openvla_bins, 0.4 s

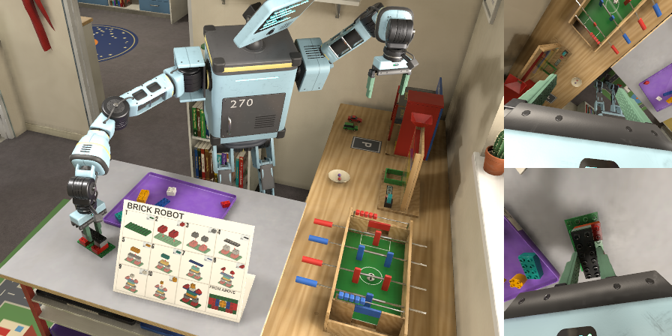R -552 232 1567, -2 81 59, -57 48 -67, 31. L 446 -254 1501, -3 81 59, -97 12 -21, 110. Base. Camera 1175, 3 -81 -59

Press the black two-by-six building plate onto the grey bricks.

128 126 127 128 128 128 1 128 128 128 128 128 128 255 128 128 128
